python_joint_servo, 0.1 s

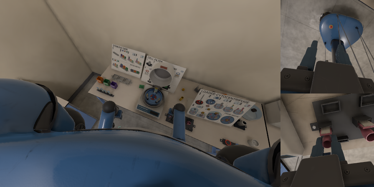R joints 2 -9 96 0 -87 10, 377 -223 71, 0 0 -100, -20 -98 0, 20. L joints 3 -31 139 0 -108 1, 236 223 221, 0 0 -100, 6 -100 0, 44. Torso joints 828. Base. Camera 93 13 954, 46 10 -88, 20 -98 0
right.servo_j([0.027, -0.155, 1.675, 0.003, -1.516, 0.170])
right.gripper.move(0.020)
left.servo_j([0.048, -0.547, 2.428, 0.000, -1.885, 0.012])
left.gripper.move(0.044)
torso.move(0.828)
base.move(0.000, 0.000, 0.000)

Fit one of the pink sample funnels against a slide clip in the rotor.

right.servo_j([0.027, -0.158, 1.707, 0.003, -1.545, 0.170])
right.gripper.move(0.013)
